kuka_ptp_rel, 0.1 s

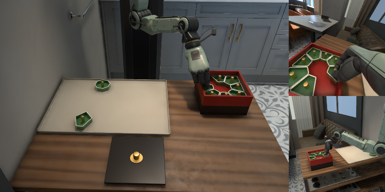R joints -46 0 108 -13 -69 50, 454 375 97, -2 34 -94, 100 6 0, 1, tips 20 41 149, 21 69 151, 8 54 75, -13 52 67. Torso joints 726. Camera 1348 238 707, -78 -12 -62, -15 99 0

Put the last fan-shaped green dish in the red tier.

GRIP(1.8)
